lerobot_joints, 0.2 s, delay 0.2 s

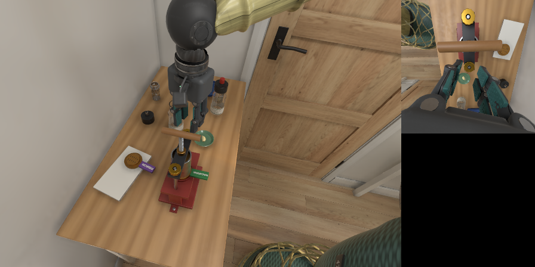R joints 148 23 46 103 140 72 139, 668 -58 259, 0 1 -100, 100 1 0, 35. Torso joints 457. Camera 489 228 628, 28 -56 -78, -85 -52 7
{"j1.pos": 148.2, "j2.pos": 23.1, "j3.pos": 45.8, "j4.pos": 102.8, "j5.pos": 140.4, "j6.pos": 72.3, "j7.pos": 139.2, "grip.pos": 31, "t1.pos": 457.1}

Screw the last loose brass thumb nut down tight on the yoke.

{"j1.pos": 151.8, "j2.pos": 26.3, "j3.pos": 51.4, "j4.pos": 103.6, "j5.pos": 141.6, "j6.pos": 79.5, "j7.pos": 142.1, "grip.pos": 31, "t1.pos": 457.7}
